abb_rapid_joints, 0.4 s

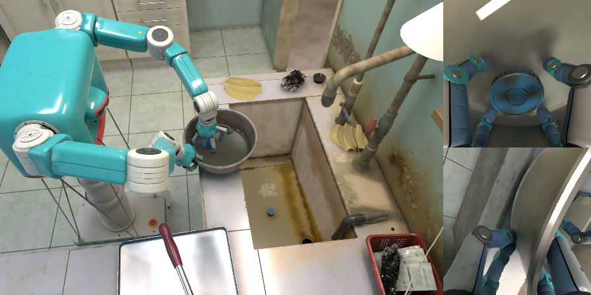R joints 95 46 -116 122 -145 45 -39, 437 -120 65, 45 27 -85, 88 -32 37, 1, tips 0 -7 120, 8 0 120, 0 7 119, -10 0 121. L joints 87 9 -88 59 -89 74 -9, 492 -31 54, 1 0 -100, 26 -97 0, 78, tips 0 46 124, 46 0 123, 0 -46 123, -46 0 123. Torso joints 443. Camera 459 -843 1083, 6 60 -79, 99 -11 -1
T_ROB_R: MoveAbsJ [95.5,46.5,-116.5,122.4,-145.3,44.7,-39.3], vmax, fine, tool0;
T_ROB_R: g_MoveTo 0.9;
T_ROB_R: Set_thumb [0.0,-7.4,119.6];
T_ROB_R: Set_index [7.8,0.0,119.8];
T_ROB_R: Set_middle [0.0,6.9,119.4];
T_ROB_R: Set_ring [-10.2,0.0,120.9];
T_ROB_L: MoveAbsJ [87.1,9.1,-87.9,58.7,-88.7,73.9,-8.5], vmax, fine, tool0;
T_ROB_L: g_MoveTo 78.4;
T_ROB_L: Set_thumb [0.0,46.3,123.5];
T_ROB_L: Set_index [45.5,0.0,123.4];
T_ROB_L: Set_middle [0.0,-45.5,123.5];
T_ROB_L: Set_ring [-45.5,0.0,123.5];
Set_torso [442.8];

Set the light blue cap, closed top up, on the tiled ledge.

T_ROB_R: MoveAbsJ [94.6,47.2,-115.9,123.3,-147.8,45.7,-38.2], vmax, fine, tool0;
T_ROB_R: g_MoveTo 0.0;
T_ROB_R: Set_thumb [-1.0,14.6,101.6];
T_ROB_R: Set_index [-24.3,-2.0,88.7];
T_ROB_R: Set_middle [-3.0,-20.1,97.4];
T_ROB_R: Set_ring [26.8,-1.0,77.9];
T_ROB_L: MoveAbsJ [87.1,9.0,-88.0,58.7,-88.8,73.9,-8.4], vmax, fine, tool0;
T_ROB_L: g_MoveTo 58.1;
T_ROB_L: Set_thumb [0.0,34.6,123.5];
T_ROB_L: Set_index [34.0,0.0,123.5];
T_ROB_L: Set_middle [0.0,-34.0,123.5];
T_ROB_L: Set_ring [-34.0,0.0,123.5];
